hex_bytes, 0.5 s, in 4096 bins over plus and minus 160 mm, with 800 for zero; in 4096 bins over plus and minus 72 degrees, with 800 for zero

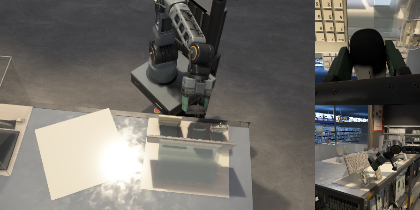R 165 1118 739, -9 69 -72, 99 16 4, 57. Camera 1251, 3 83 56, 100 -3 0

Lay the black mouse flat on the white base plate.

7882277A38508E7387759
